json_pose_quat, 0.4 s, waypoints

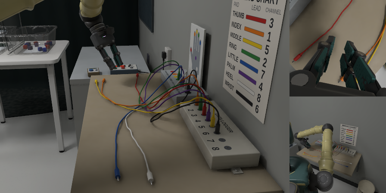R 780 98 896, 23 -44 -87, -96 2 -26, 23. Base. Camera 241 -920 1219, 52 76 -38, 83 -56 0
{"arm": {"position": [0.780, 0.098, 0.896], "rotation": [0.066, 0.654, -0.712, 0.247], "gripper": 0.023}, "base": [0.000, 0.000, 0.000]}

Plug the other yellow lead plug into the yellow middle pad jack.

{"arm": {"position": [0.722, 0.145, 0.884], "rotation": [0.018, 0.587, -0.807, 0.062]}}
